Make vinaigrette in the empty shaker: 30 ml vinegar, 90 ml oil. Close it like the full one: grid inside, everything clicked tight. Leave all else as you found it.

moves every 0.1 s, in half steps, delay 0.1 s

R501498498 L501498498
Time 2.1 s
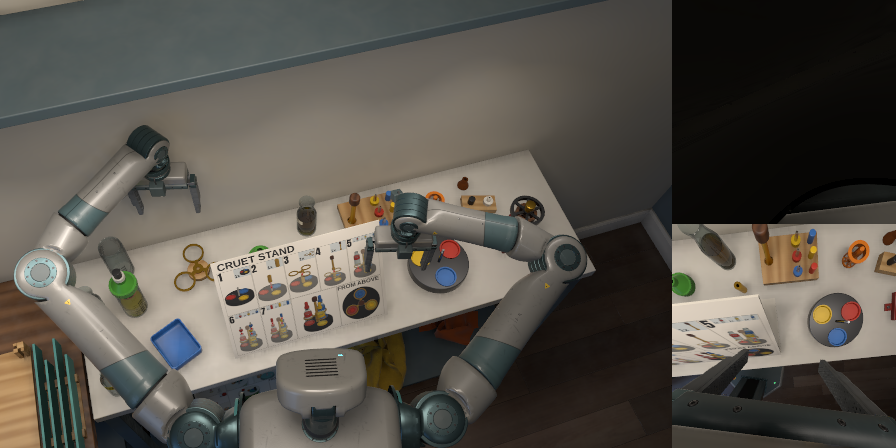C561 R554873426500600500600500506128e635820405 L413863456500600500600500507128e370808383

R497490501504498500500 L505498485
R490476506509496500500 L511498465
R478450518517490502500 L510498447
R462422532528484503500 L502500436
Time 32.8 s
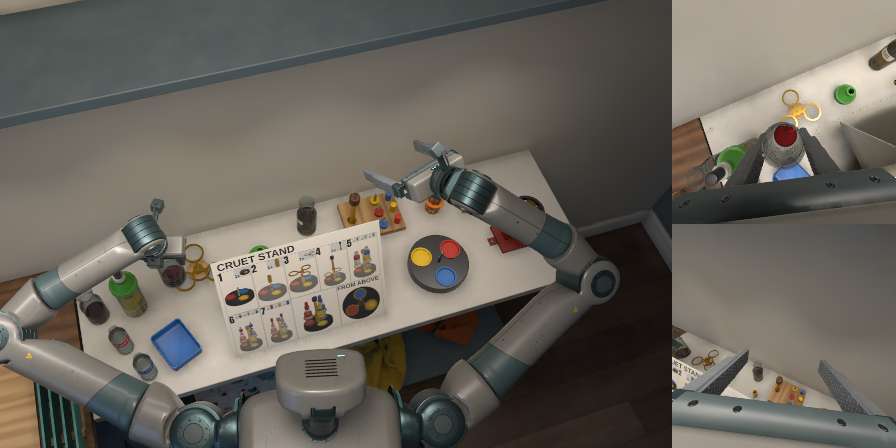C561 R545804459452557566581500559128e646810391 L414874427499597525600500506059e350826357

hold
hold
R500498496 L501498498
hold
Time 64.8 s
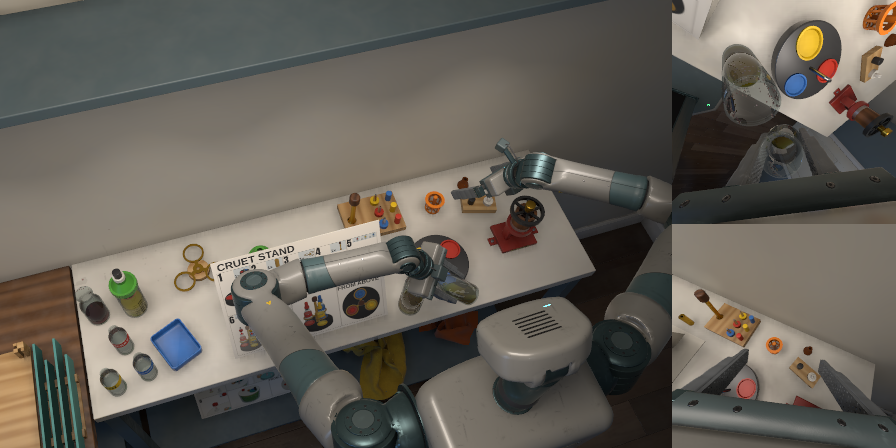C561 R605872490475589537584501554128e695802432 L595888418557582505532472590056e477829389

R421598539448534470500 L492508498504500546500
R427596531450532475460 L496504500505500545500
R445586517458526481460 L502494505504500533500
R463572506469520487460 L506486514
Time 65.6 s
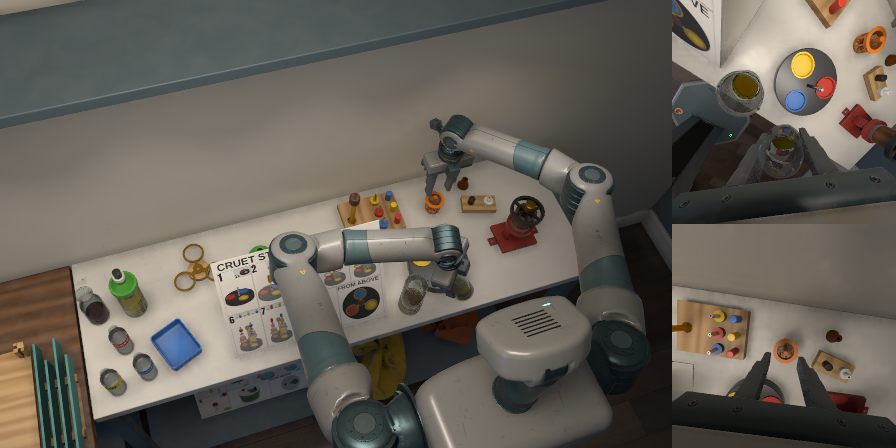C561 R589896497500600500595500531046e655811445 L594886425528596507540481590056e493815401

L463436593503500508500
L453432600503500513500
L442428605503500517500
L431426609504500520500
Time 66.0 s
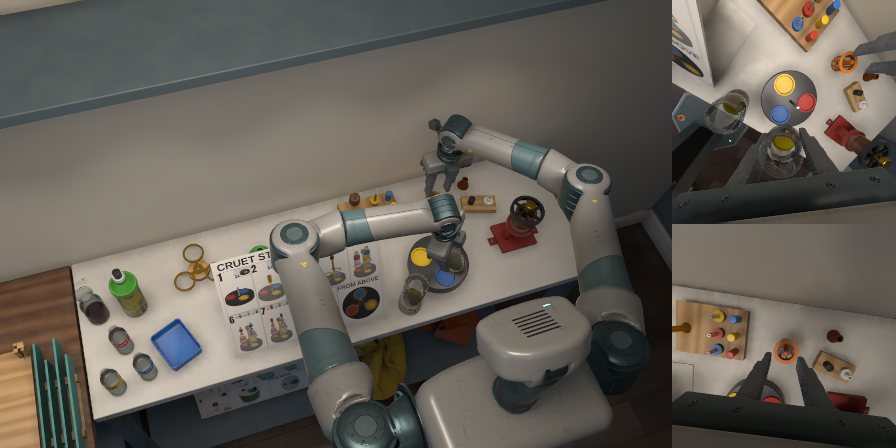C561 R589897497500600500595500531046e654811445 L588877440524597508541483589056e494805403

L419426605505502522500e520428514
L408428602506502525500e518428513
Re493498501 L393432590505502527500e513430506
L379442578504502529500e502438505
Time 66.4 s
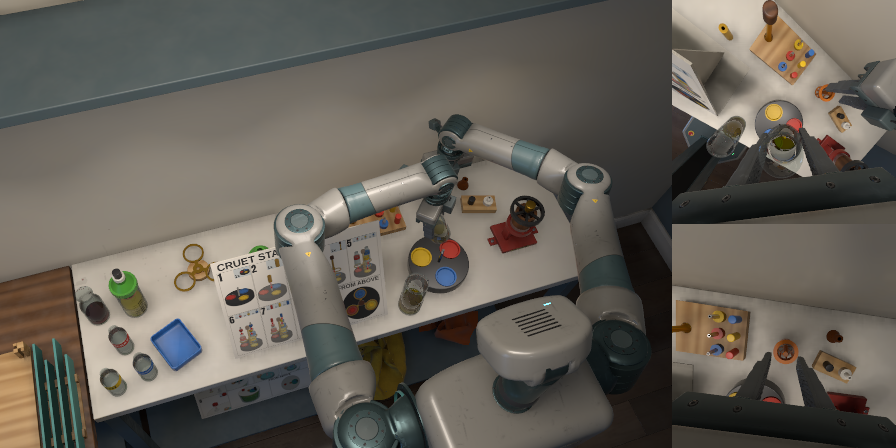C561 R589897497500600500595500531046e654811445 L578867456513599509544486589056e496796405

R499494497 L364452562504502529500
L353468546504502529500
L346486527504504529500
L344502514503504526500
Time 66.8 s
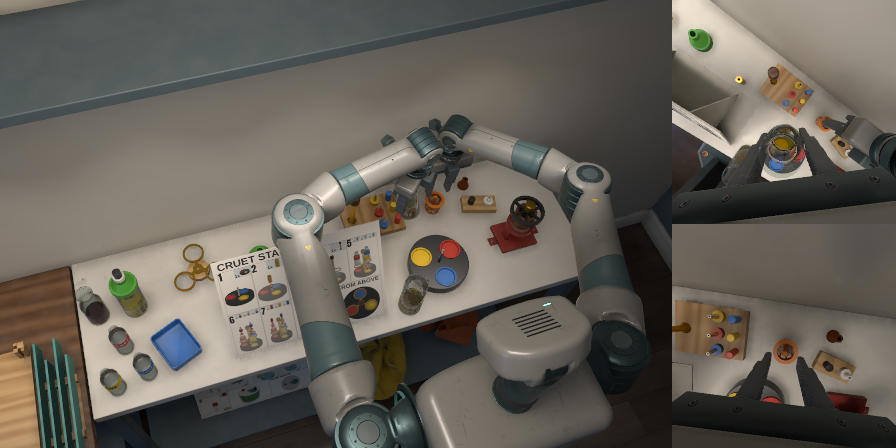C561 R589897497500600500595500531046e654810445 L558860467498599511547492588056e494787405

L346522504502504523500e438500476
L352538501502504519500e436512475
L363556502502502514500e443520476
L375568505501502512500e450534475
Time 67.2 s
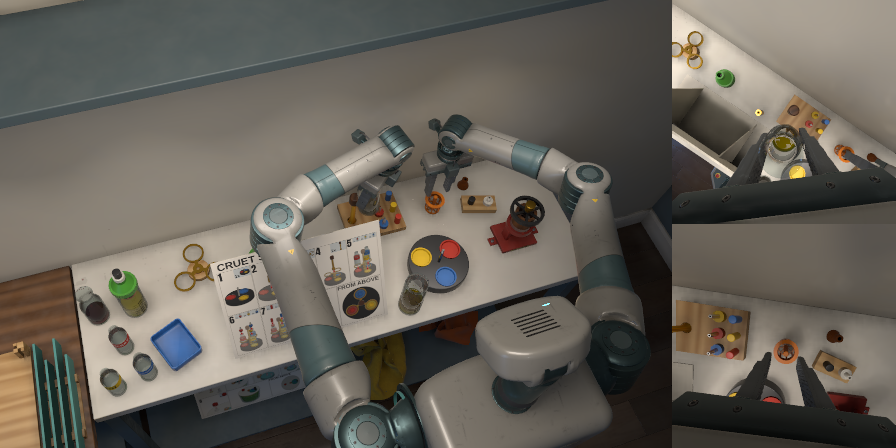C561 R589896497500600500595500531046e654810445 L530863470484598512550497587056e481787399

L383584511502502510500e462550481
L392594516501504507500e472558484
L401606520502504505500e485566490
L412612526e498570495
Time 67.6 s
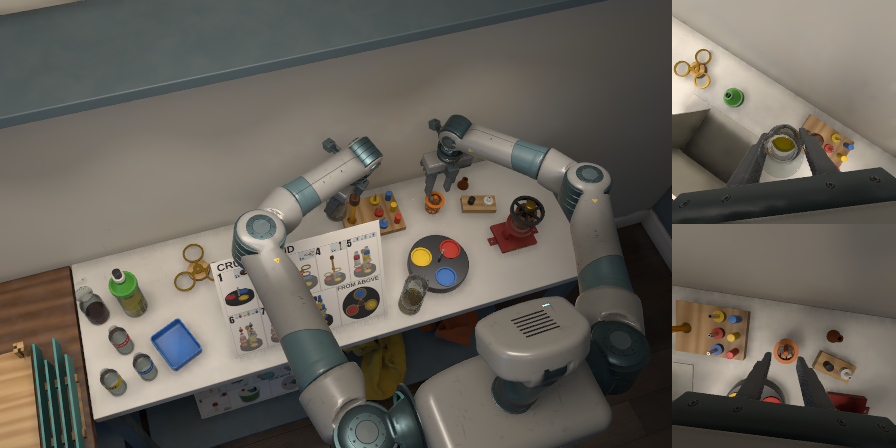C561 R589897497500600500595500531046e655810445 L512877472480597513551499586056e475795396

L425618525503502504500e512576499
L437616525501502503500e522576500
L453604519e530572503
L469588514502502501500e530564503
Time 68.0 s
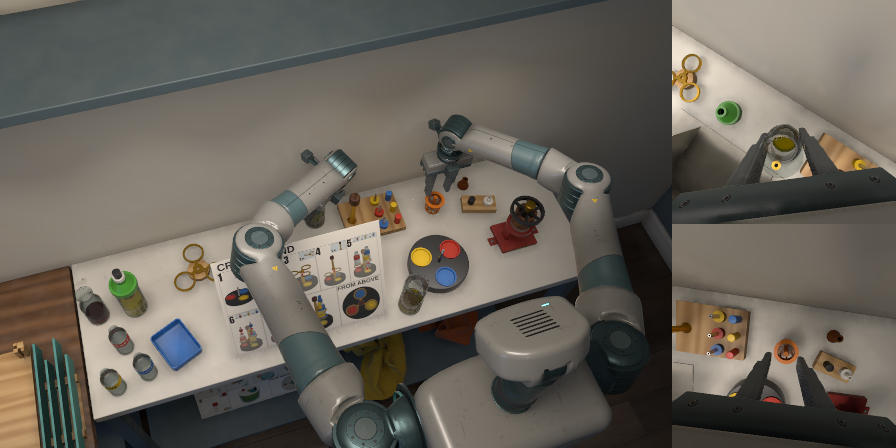C561 R589897497500600500595500531046e655810445 L501894476478597513552500586056e475803395

L483566507e527548504
L492546503
L498526499
hold
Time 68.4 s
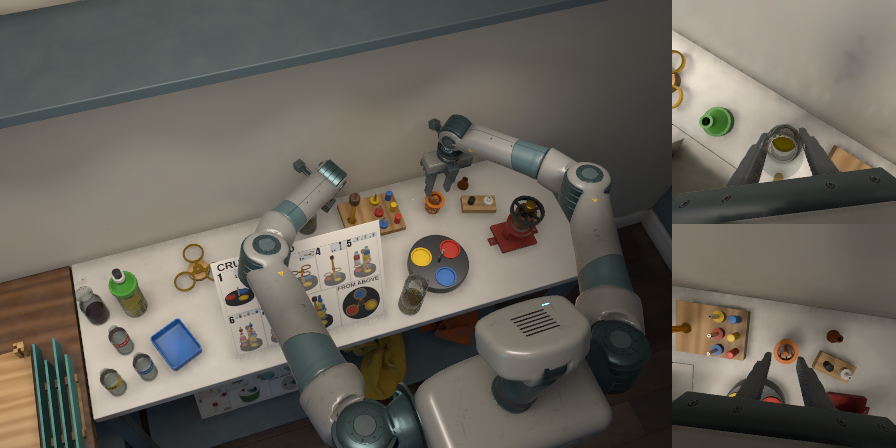C561 R589897497500600500595500531046e655810445 L497907478478597513552500585056e478811395

hold
hold
hold
hold
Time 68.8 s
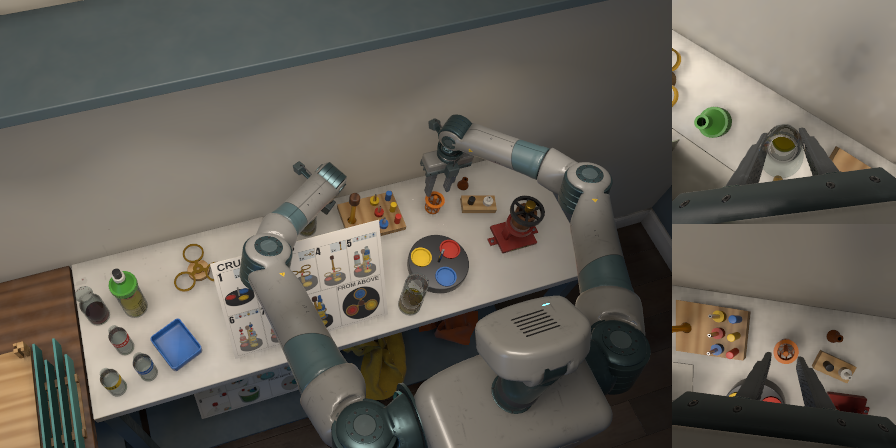C561 R589897497500600500595500531046e655810445 L497908478478597514553500585056e479812395

hold
hold
R504496497 L501496498
hold
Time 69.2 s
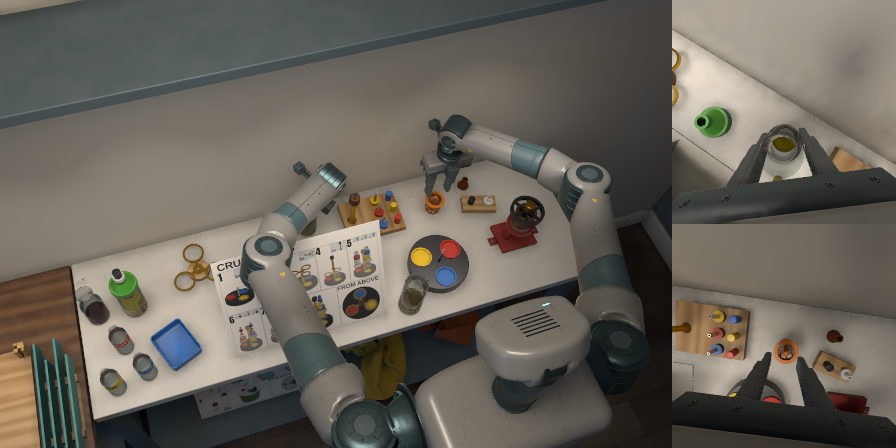C561 R589897497500600500595500531046e655810445 L497908478478597514553500585056e479812395

hold
hold
R499498497
hold
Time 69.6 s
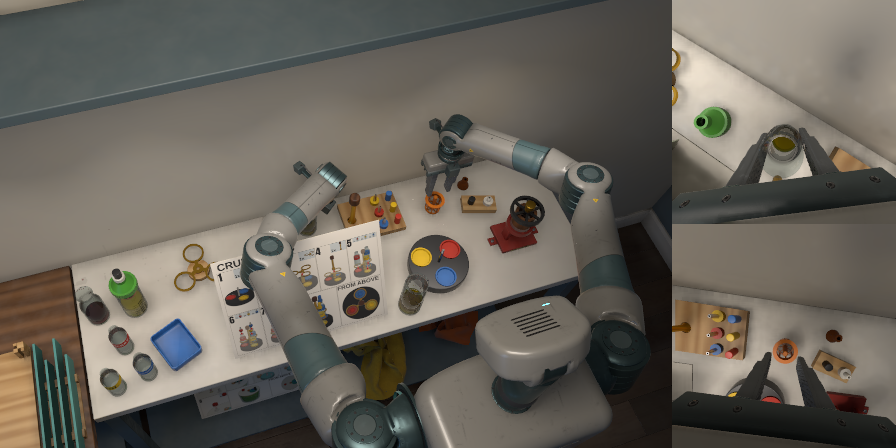C561 R590896497500600500595500531046e655810445 L497908478478597514553500585056e479812396

hold
R501518498
R503538499
R504552500
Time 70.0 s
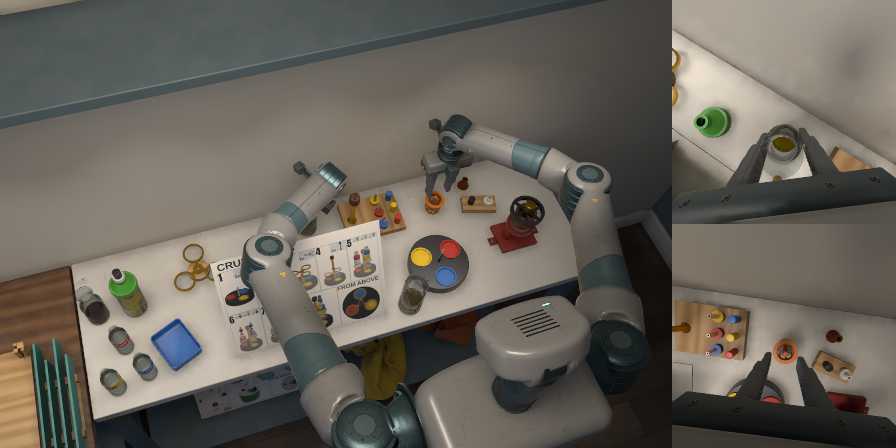C561 R590897498500600500595500531046e655810445 L497908478478597514553500585056e479812396

R503552499
R504544497
R501532498
R500520496
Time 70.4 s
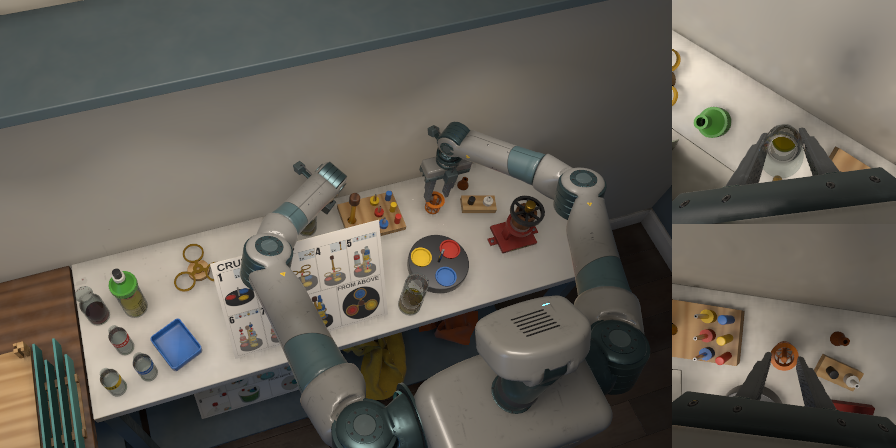C561 R590905498500600499595500531046e653815444 L497908478478597514552500585056e479812396

R500512496
hold
hold
hold
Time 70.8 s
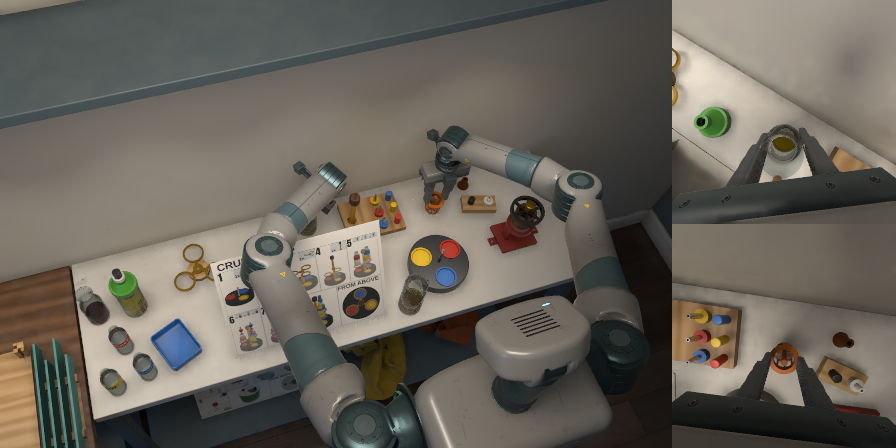C561 R590908498500600500595500531046e652817443 L497908478478597514553500585056e479812396

R499498497502502501460
R499498497502502501460
R499496497500500500460
R499496497500500500500
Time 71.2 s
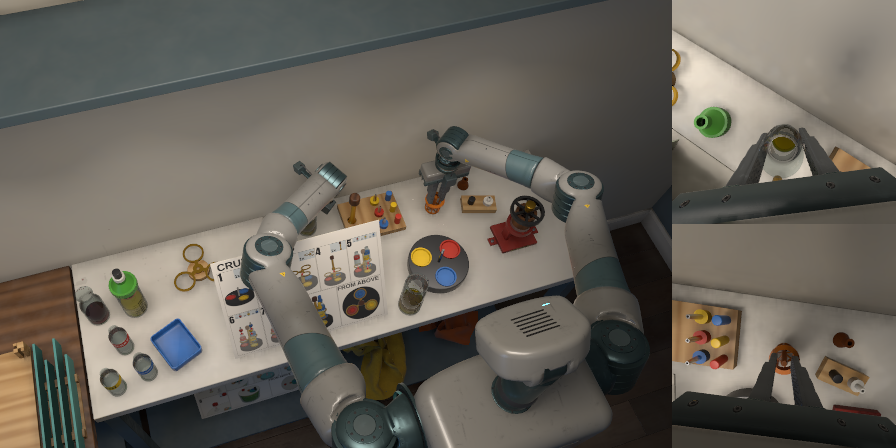C561 R590909498500600500595500530011e652817443 L497908478478597514553500585056e479812396

hold
hold
R500490496
R502478496
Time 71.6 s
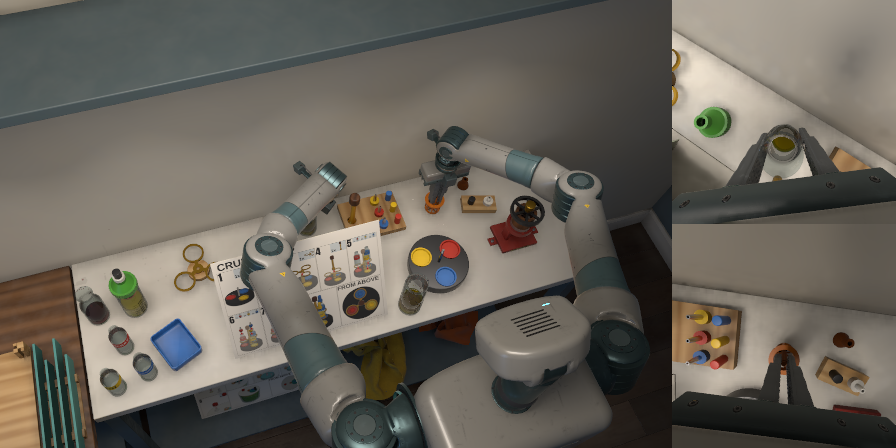C561 R590909498500600500595500531011e652816443 L497908478478597514553500585056e479812396

R502464496
R501454498
R500458496
R500470496
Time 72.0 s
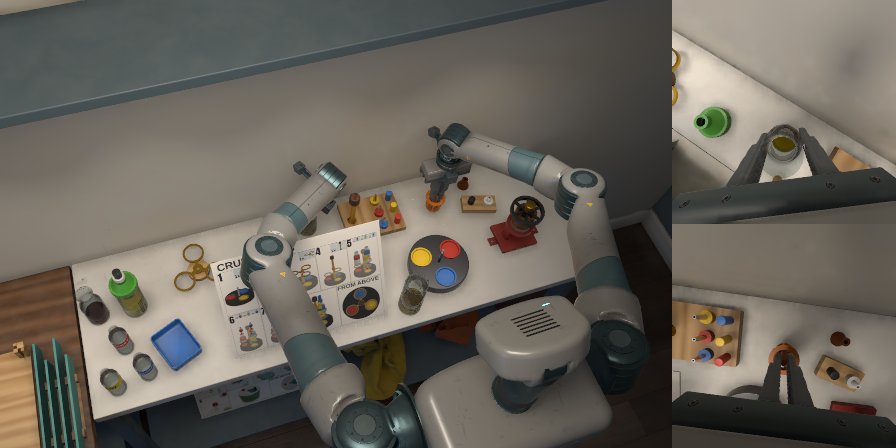C561 R590904498500600500595500531011e654814444 L497908478478597514553500585056e479812396

hold
R499492497
hold
hold
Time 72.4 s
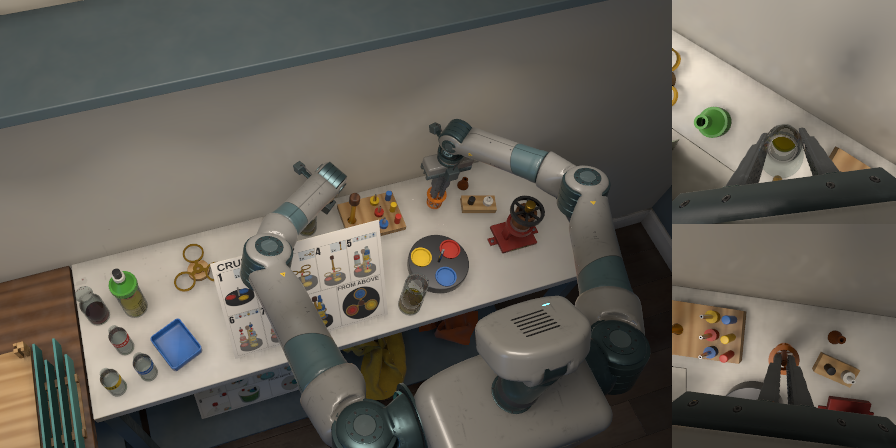C561 R590901498500600500595500530011e654813444 L497908478478597514553500585056e479812396

R495482482 L500498496500500500524
R493466465 L500494496
R484448437 L504478493
R478436413 L509458491
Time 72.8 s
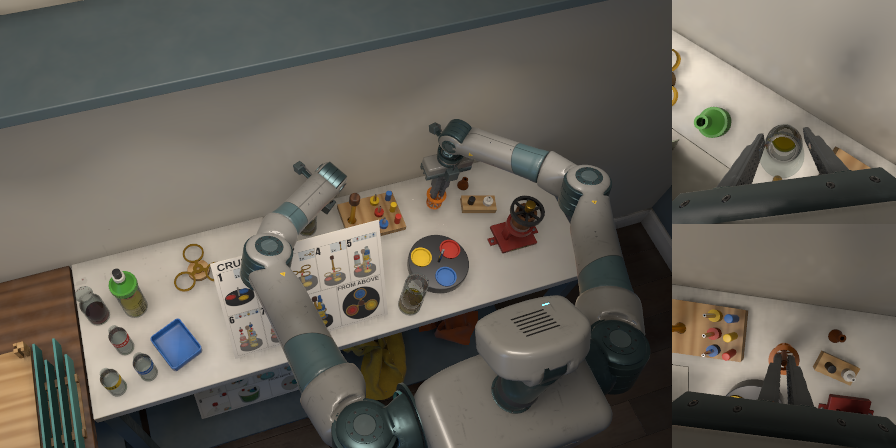C561 R590899496500600500595500530011e656812444 L497908478478597514553500585080e479812396

R473428395 L516442486499502497500
R471424387 L525434481496500494500
R471424383 L539428470491500487500
R467422381 L553424459486500480500e488466501
